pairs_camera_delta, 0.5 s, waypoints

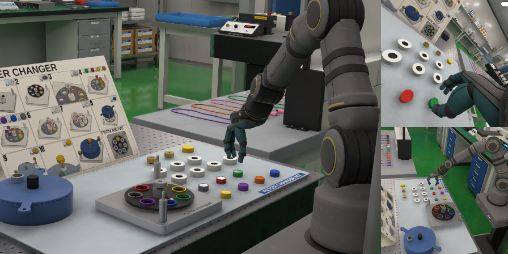R 113 71 1570, -3 97 25, -41 -24 88, 33, tips 13 17 104, 20 62 105, 5 62 106. Base. Camera 537, 4 -97 -26

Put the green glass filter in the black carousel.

position x=+9 y=+3 z=+13 rotation rx=+0.2 ry=-5.3 rz=-1.0 thumb thumb_x=+0 thumb_y=+0 thumb_z=+0 index index_x=+0 index_y=+0 index_z=+0 middle middle_x=+0 middle_y=+0 middle_z=+0 | base forward=+0 left=+0 turn_left=+0.0
